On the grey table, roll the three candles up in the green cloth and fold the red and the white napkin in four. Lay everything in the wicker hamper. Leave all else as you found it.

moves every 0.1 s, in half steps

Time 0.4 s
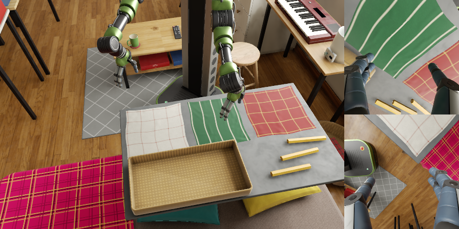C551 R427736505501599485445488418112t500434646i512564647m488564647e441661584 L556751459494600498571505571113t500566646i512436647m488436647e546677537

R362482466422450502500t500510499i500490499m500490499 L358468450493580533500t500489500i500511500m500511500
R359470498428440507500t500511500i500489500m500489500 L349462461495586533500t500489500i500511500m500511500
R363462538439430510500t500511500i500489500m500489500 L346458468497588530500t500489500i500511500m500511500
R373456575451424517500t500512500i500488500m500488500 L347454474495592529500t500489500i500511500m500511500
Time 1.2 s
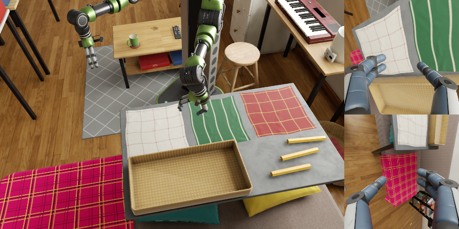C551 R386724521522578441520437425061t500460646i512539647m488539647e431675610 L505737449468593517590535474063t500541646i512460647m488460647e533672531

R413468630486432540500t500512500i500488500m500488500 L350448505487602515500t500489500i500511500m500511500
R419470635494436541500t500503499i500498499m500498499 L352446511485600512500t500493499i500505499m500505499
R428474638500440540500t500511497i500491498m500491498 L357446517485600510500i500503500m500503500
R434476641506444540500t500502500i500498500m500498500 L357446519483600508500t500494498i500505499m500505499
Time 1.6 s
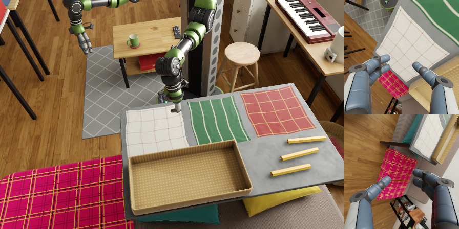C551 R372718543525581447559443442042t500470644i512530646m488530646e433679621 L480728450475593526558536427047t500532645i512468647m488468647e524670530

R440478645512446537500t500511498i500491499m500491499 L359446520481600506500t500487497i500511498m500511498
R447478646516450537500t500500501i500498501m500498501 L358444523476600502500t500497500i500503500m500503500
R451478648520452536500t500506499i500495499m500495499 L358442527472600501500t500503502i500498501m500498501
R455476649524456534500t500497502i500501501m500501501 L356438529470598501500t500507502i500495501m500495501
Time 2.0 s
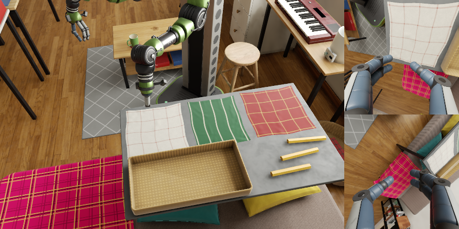C551 R363715567521590461584463459033t500475644i512525646m488525646e436681629 L456719453490596524506525403039t500528645i512472646m488472646e513666531

R457476649530458533500t500497501 L354436531466598499500
R461472651533462531500 L353432533464594500500
R467470648535464531500t500498500 L353430537462592498500
R471466650537466526500 L382442530468570499500
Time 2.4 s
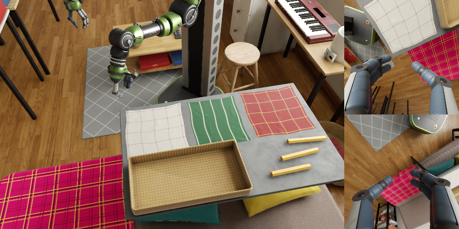C551 R357710589512597479595483473037t500472645i512526647m488526647e441683635 L435709457499600509460508409044t500531645i512470646m488470646e503663533

R475464649539468526500 L428464521478542500500
R482470620534476519500
R491482573521486512500
R497494530
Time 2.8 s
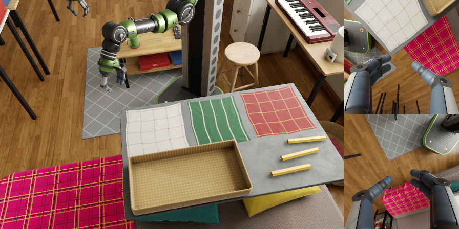C551 R354705610501600499599499486038t500472645i512526647m488527647e445684639 L426705459500600500443500418044t500531645i512470646m488470646e500662535

hold
hold
hold
hold
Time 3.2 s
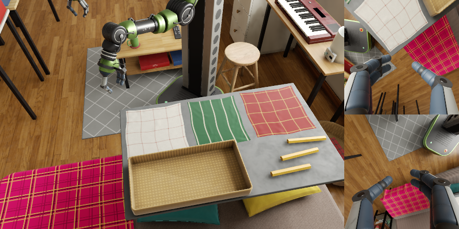C551 R354705610501600500599499486038t500472645i512526647m488527647e445684639 L426705459500600500444500417044t500531645i512470646m488470646e500662535

hold
R501502506
R499504508
hold
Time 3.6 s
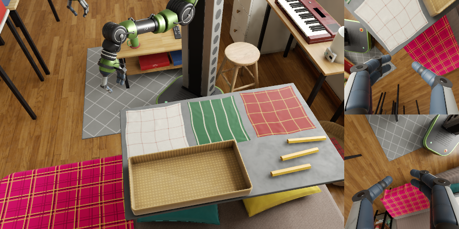C551 R354705611500600500599500486038t500472645i512526647m488527647e445684639 L426705459500600500444500417044t500531645i512470646m488470646e500662535

hold
hold
hold
B501501502
B503506509
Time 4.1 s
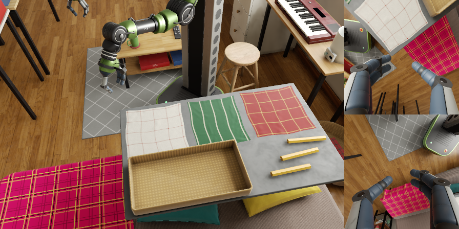C551 R354705610501600500599499487038t500472645i512526647m488527647e445684639 L427705458500600500444500417044t500531645i512470646m488470646e500662535

B507513520
R502502500 B510521533
B514528544
B517535554
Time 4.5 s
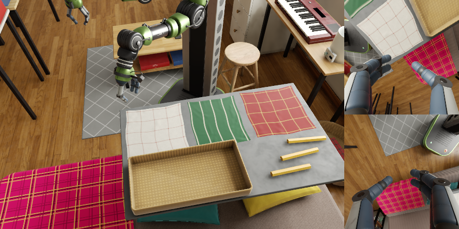C551 R360705585501600500600499497038t500472645i512526647m488527647e448684626 L449705441500600500453500412044t500531645i512470646m488470646e511662526

B520541563
B521545570
B523548576
B524551581
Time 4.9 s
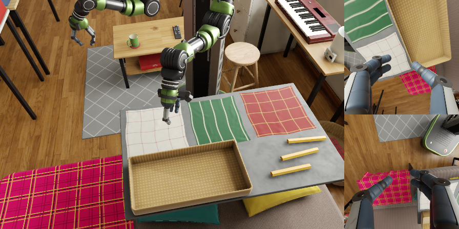C551 R381706536501600500599499517038t500472645i512526647m488527647e461684597 L496705413500600500471500404044t500531645i512470646m488470646e542663512

B524554584
B524555584
B524554583
B523552580
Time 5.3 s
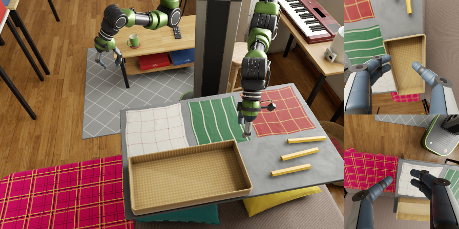C551 R417703494500600500593500537038t500472645i512527647m488527647e481684563 L556704397499600500492500400044t500531645i512470646m488470646e580663500

B522548575
L486500502501502498500 B521543568
B518537560
B515532551
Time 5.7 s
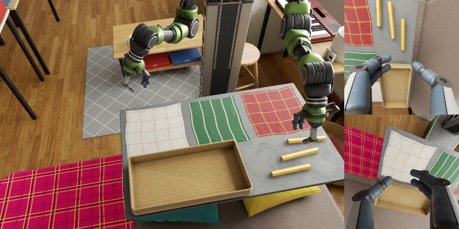C551 R456705455500600501583499556038t500472645i512526647m488527647e503684540 L612705390500600500513501401044t500531645i512470646m488470646e612662497

L501498508 B511525542
B508518529
B505511517
hold
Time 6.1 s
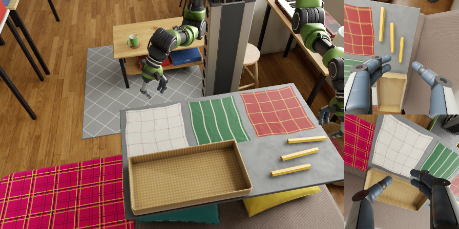C551 R472705446501600500578499562038t500472645i512526647m488527647e515684530 L632704394500600500520500402044t500531645i512470646m488470646e629660497

hold
hold
hold
hold
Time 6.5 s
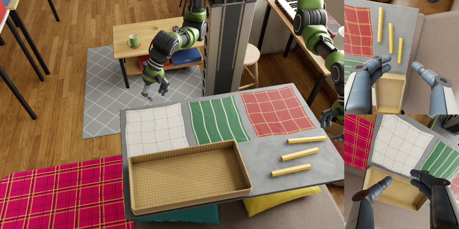C551 R472706444501600501578499562038t500472645i512526647m488527647e515684529 L632705392500600501520501402044t500531645i512470646m488470646e630660496

hold
hold
hold
hold
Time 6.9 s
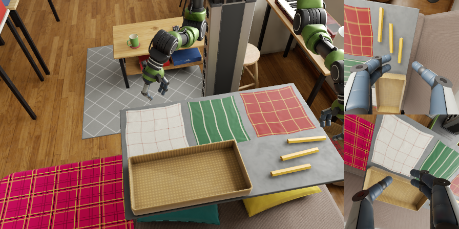C551 R472705445501600501578499562038t500472645i512526647m488527647e515684529 L632705393500600500520500402044t500531645i512470646m488470646e630660496

R502504501 L500504503
R500512506e500514497 L500512506e500512497
R500526506e500528497 L500524506e500526497
R502540504e498544496 L502540504e501540496
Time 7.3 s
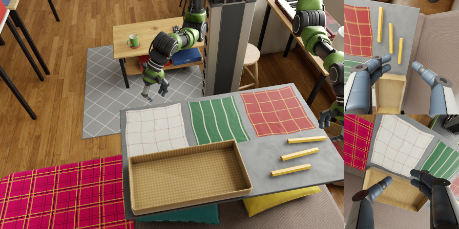C551 R472708445501600501578499562038t500472645i512526647m488527647e515686530 L632708393500600500520500402044t500531645i512470646m488470646e630662496

R502552501e500550497 L502552501e501548496
R502564501e500554500 L502564501e500552497
R502564501e502556501 L502566501e500552497
R500560503e500554500 L500560503e500552497
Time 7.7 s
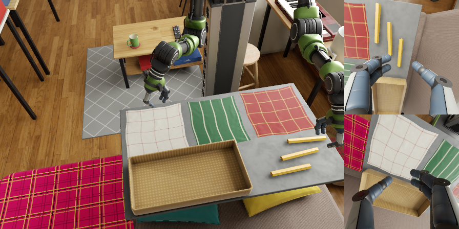C551 R472719445501600501578499562038t500472645i512526647m488527647e516694530 L632718393500600501520501402044t500531645i512470646m488470646e630670496

R500550503e500554497 L500550503e500550497
R500550503e498554496 L500548503e500550497
R500550503e498554496 L500550503e500552497
R502552501e500554497 L502554501e500552497
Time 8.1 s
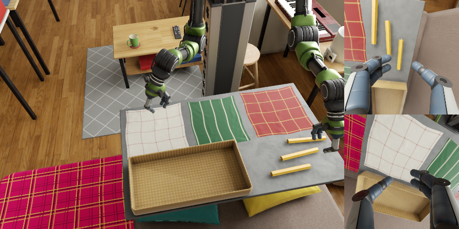C551 R472728445501600501578499562038t500472645i512526647m488527647e516703530 L632727393500600500520500402044t500531645i512470646m488470646e630679496

R502554501e500554497 L502554501e500552497
R502554501e500554497 L503554503e500552497
R500554503e500554497 L502552504e500552497
R500550503e500554497 L502552504e500552497
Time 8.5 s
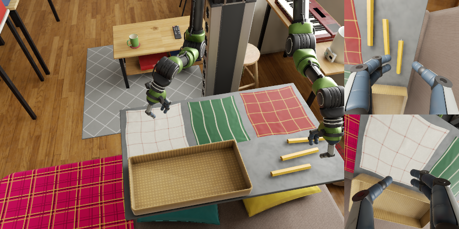C551 R472737445501600501578499562038t500472645i512526647m488527647e516712530 L632736393500600500520500402044t500531645i512470646m488470646e630688496

R500552503e500554497 L500552503e500552497
R502550501e500554497 L500552503e500552497
R502552501e500554497 L500550503e500550497
R502550501e500552497 L502550501e500550497
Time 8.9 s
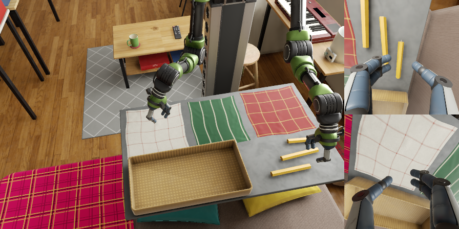C551 R472746445501600500578499562038t500472645i512526647m488527647e516722530 L632745393500600500520500402044t500531645i512470646m488470646e630697496

R500546503e498552496 L502546501e501550496
R500538503e498552493 L502538501e501550496
R500526503e498540493 L500526503e501536496
hold
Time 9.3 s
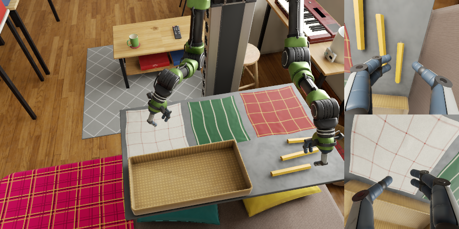C551 R472752445501600500578499562038t500472645i512526647m488527647e515730529 L632752393500600500520500402044t500531645i512470646m488470646e630706496

hold
hold
hold
E488506
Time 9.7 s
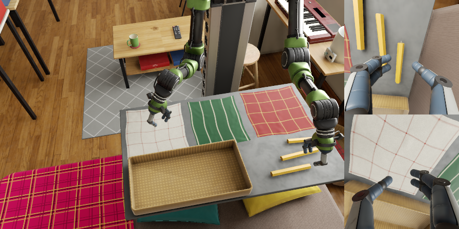C551 R472752445501600500578499562038t500472645i512526647m488527647e515731529 L632752393500600500520500402044t500531645i512470646m488470646e630707496

E462518
E428533
E402545
E394549
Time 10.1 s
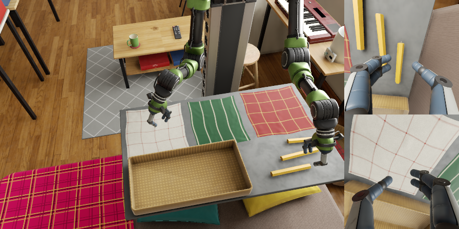C551 R472752445501600501578499562038t500472645i512526647m488527647e515731529 L632752393500600500520500402044t500531645i512470646m488470646e630707496

E408543
E439529
hold
hold
